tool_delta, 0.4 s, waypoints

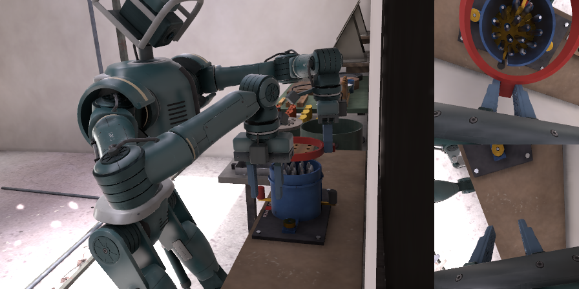R 70 366 813, 2 100 1, 94 -1 -35, 40. L 247 351 1029, 1 100 0, 19 0 98, 22. Base. Camera 540, -3 30 95, 100 8 0

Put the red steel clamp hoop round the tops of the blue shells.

R500500500 L502489531500501515478
